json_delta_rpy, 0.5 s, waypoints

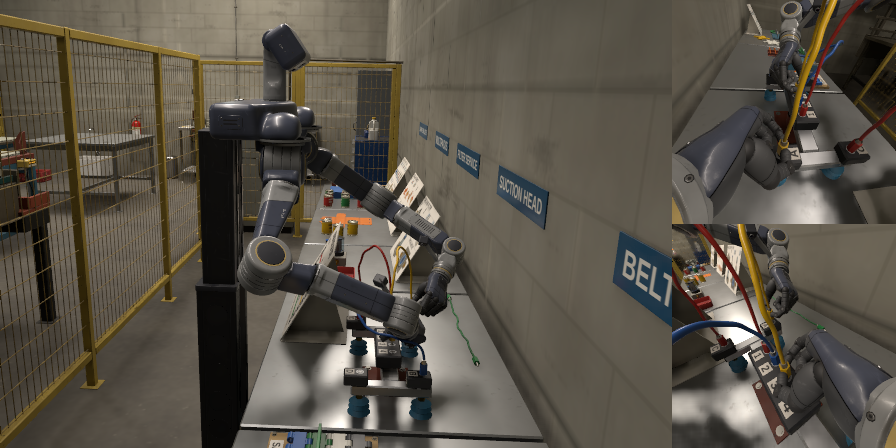R 350 -235 980, -42 54 -73, 77 64 3, 3, tips 18 34 106, 18 60 108, 6 46 62, -10 43 55, -22 42 50. L 410 -71 977, -68 -14 -72, -17 99 -3, 4, tips 18 -33 107, 18 -59 108, 7 -45 62, -10 -43 56, -22 -42 51. Base. Camera 253 -1520 1569, -3 97 -23, 100 4 2

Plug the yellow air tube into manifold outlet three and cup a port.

{"right": {"position": {"x": -0.6, "y": 1.0, "z": -12.9}, "rotation": {"roll": 0.1, "pitch": 0.1, "yaw": 0.1}, "grip": 0.00, "thumb": {"thumb_x": 2.2, "thumb_y": 17.0, "thumb_z": -9.3}, "index": {"index_x": 3.9, "index_y": -16.1, "index_z": -10.2}, "middle": {"middle_x": 0.0, "middle_y": -1.0, "middle_z": 1.0}, "ring": {"ring_x": -0.4, "ring_y": -0.5, "ring_z": 0.7}, "little": {"little_x": 0.8, "little_y": 0.0, "little_z": 0.8}}, "left": {"position": {"x": 0.0, "y": -0.4, "z": -12.2}, "rotation": {"roll": 0.1, "pitch": 0.0, "yaw": 0.0}, "grip": 0.00, "thumb": {"thumb_x": 1.5, "thumb_y": -15.9, "thumb_z": -9.2}, "index": {"index_x": 3.1, "index_y": 15.0, "index_z": -10.5}, "middle": {"middle_x": 0.0, "middle_y": 0.0, "middle_z": 0.1}, "ring": {"ring_x": 0.4, "ring_y": -0.5, "ring_z": -0.9}, "little": {"little_x": 0.6, "little_y": 0.9, "little_z": 0.6}}}
